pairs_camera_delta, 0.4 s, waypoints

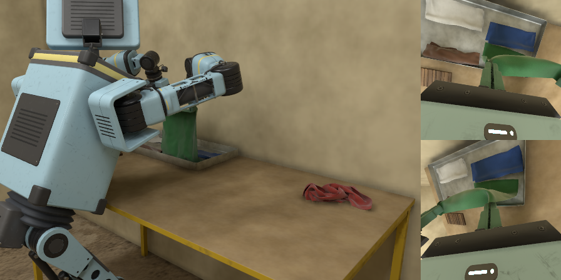R -77 -136 1703, -9 76 64, 77 46 -44, 2. L -215 -167 1815, 22 84 49, 76 16 -63, 3. Base. Camera 1366, 1 -97 -26

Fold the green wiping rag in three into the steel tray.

R: position x=-10 y=+33 z=-7 rotation rx=-0.1 ry=-0.1 rz=+0.0 grip=-2 | L: position x=-10 y=+28 z=-8 rotation rx=-0.1 ry=-0.7 rz=+0.2 grip=-3 | base forward=+0 left=+1 turn_left=+0.0
